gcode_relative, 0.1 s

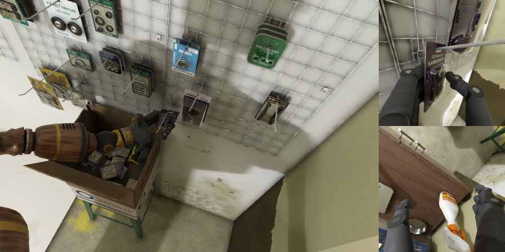R 699 -237 1115, 0 0 -100, 0 100 0, 126, tips 0 -75 145, 23 74 147, 0 74 147, -23 74 147. L 543 570 1060, 99 11 -7, 11 -99 -1, 11, tips 0 16 145, 23 -13 147, 0 -13 146, -23 -12 146. Camera 322 77 1884, 29 47 -83, 93 -35 13

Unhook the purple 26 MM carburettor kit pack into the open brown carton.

T2 G91 G1 X-0.4 Y-0.5 Z0.6 A0.0 B0.0 C0.0 S0.0
T2 M100 (thumb) 0.0 -2.0 -0.6
T2 M100 (ring) 0.0 1.2 0.4
